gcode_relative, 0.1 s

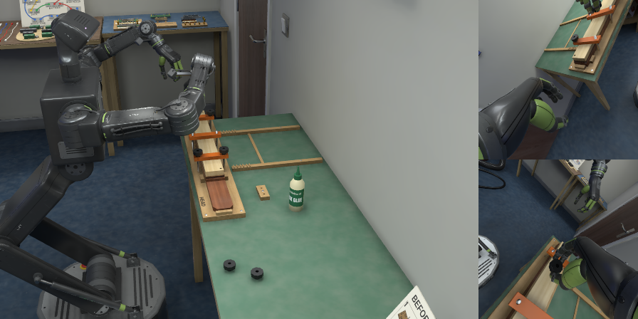R 418 83 156, 0 -1 -100, -15 99 -1, 23, tips 15 29 124, 24 68 125, 6 67 125, -10 43 56, -22 41 51. L 370 437 151, 0 1 -100, -82 58 1, 37, tips 15 -21 124, 23 -73 125, 6 -73 125, -10 -40 66, -22 -39 60. Base. Camera 235 -1685 916, 17 86 -48, 98 -20 0

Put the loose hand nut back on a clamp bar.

T1 G91 G1 X-3.0 Y21.2 Z-1.5 A-0.2 B-0.1 C2.6 S8.3
T2 G91 G1 X0.0 Y0.0 Z0.0 A0.0 B0.0 C0.0 S36.8
